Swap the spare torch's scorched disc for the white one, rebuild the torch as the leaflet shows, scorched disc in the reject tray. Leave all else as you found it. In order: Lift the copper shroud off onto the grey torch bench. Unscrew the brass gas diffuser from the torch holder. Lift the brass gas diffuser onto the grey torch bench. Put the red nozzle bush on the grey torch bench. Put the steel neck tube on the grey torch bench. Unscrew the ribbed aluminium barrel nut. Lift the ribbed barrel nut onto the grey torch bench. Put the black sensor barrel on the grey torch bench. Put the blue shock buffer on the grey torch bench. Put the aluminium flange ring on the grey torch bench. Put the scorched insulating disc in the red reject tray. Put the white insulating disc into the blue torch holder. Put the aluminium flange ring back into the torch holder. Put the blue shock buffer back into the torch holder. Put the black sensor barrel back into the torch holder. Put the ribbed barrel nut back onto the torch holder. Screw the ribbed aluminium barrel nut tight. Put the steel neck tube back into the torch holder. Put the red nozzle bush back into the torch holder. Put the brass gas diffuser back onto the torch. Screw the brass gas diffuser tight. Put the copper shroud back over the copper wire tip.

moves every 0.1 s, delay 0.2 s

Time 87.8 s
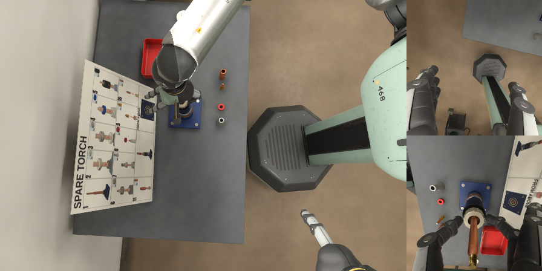C582 R482677303500600500400500509039t500470645i523600632m500527647r477603629e532585353 L560633205501600500491500600126t500576645i523426647m500426647r477426647e610559151

Rt500503499i500501499m500493498
R501499501500500500500t500507498i500498502m500488496r500496503
Rt500511497i500494505m500483494r500493506
Ri500493506m500485495
R502499501500496500500t500511498i500492506r500494505
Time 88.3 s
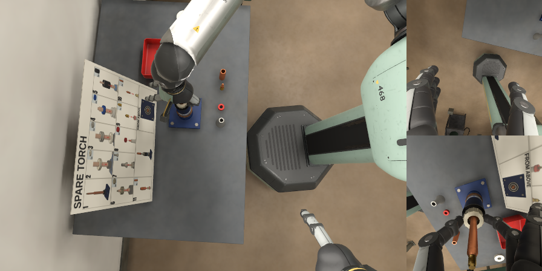C582 R482677303500600500404500527034t500472644i523599633m500523646r477599632e532586353 L560633205501600500491500600126t500576645i523426647m500426647r477426647e610559151

R502498501500477500500t500510498m500486496r500494505
R502498500500457500500t500509498i500496503r500493505e502490495
R501498500499449500500m500486496
R501498501499447500500
R501498501499446500500t500508498e503487493
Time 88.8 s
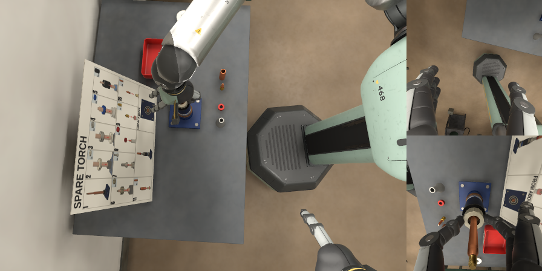C582 R482677303500600500403500475033t500473645i523589640m500524646r477589640e532583352 L560633205501600500491500600126t500576645i523426647m500426647r477426647e610559151

R501498501500446500500
R501498500500447500500
R501498501499448500500
R501498501499446500500i500499500m500487496e501497497
R501498501500446500500e499503499
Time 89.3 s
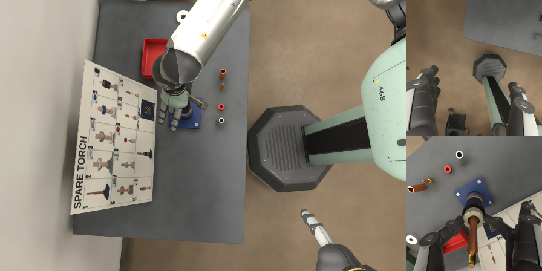C582 R482676302500600500471500404033t500473645i523589640m500523646r477586642e534577350 L560633205501600500491500600126t500576645i523426647m500426647r477426647e610559151

R501498501500446500500e498505500
R502499501499448500500i500496502
R502499501499447500500i500494503e500499498
R501499501500447500500e499503498
R501499501500448500500i500495503
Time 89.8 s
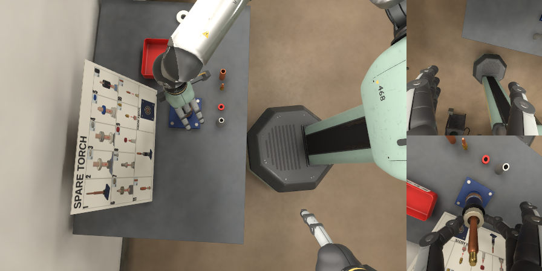C582 R483676302500600500574500432034t500473645i523584642m500524646r477586642e535576350 L560633205501600500491500600126t500576645i523426647m500426647r477426647e610559151

R501499501500450500500i500495502e498503498
R501497501500469500500
R501497501500489500500
R501495501500498500500
R502495501
